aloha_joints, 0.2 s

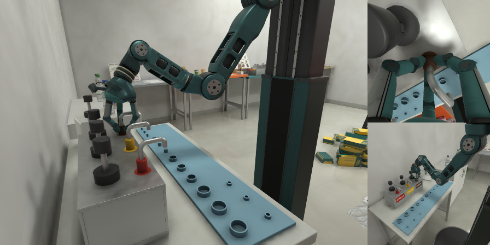R joints 10 26 98 20 -85 147, 574 -62 154, 9 -7 -99, -90 -43 -5, 15, tips 0 -15 151, 16 9 151, -13 7 149. Torso joints 698. Base. Camera 660 612 376, -40 -86 -31, -90 43 -4
[0.181, 0.459, 1.709, 0.340, -1.491, 2.571, 0.10, 0.000, -0.015, 0.151, 0.016, 0.009, 0.151, -0.013, 0.007, 0.149, 0.698, 0.000, 0.000, 0.000]

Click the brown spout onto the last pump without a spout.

[0.180, 0.453, 1.718, 0.336, -1.494, 2.572, 0.21, 0.000, 0.018, 0.127, -0.023, -0.015, 0.115, 0.023, -0.014, 0.116, 0.698, 0.000, 0.000, 0.000]
